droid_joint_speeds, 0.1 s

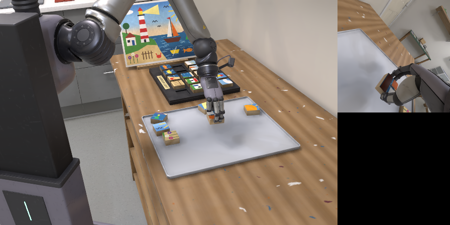R joints 139 19 -53 121 -26 -31 127, 164 -478 77, 1 1 -100, -92 -38 -1, 39, tips 13 13 105, 20 65 105, 5 65 105, -8 34 50. Torso joints 748. Base. Camera -721 -599 610, 83 25 -51, 26 -96 -5

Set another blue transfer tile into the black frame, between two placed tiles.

[-0.12, -0.58, 0.37, 0.28, -0.50, 0.66, -0.14, 0.69, -0.002, -0.016, 0.000, 0.000, 0.000, 0.000, 0.000, 0.000, 0.000, 0.000, 0.010, -0.012, -0.002, 0.000, 0.000, 0.00]
